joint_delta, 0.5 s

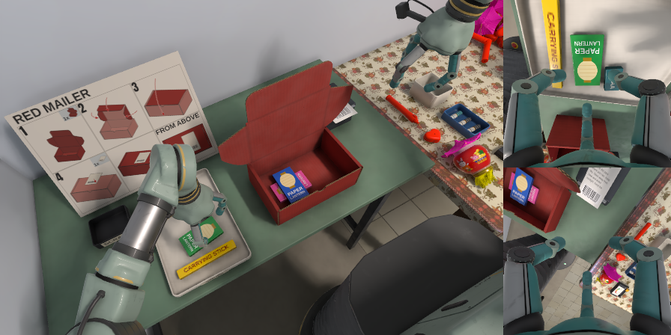R joints 126 46 -101 101 -99 106 -71, 487 -213 252, 15 15 -98, 5 -99 -15, 74, tips 0 -45 146, 39 23 146, -39 23 146. L joints 88 57 -80 103 -131 121 45, 479 327 67, 0 -1 -100, 77 64 -1, 71, tips 0 44 147, 38 -22 146, -37 -22 146. Torso joints 244. Base. Camera 163 302 707, 52 -19 -83, -45 -89 -8

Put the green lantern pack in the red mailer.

R500500500500500500500501t500500500i500500500m500500500 L496502497497496497500501t500500500i501499500m499499500 B500500500
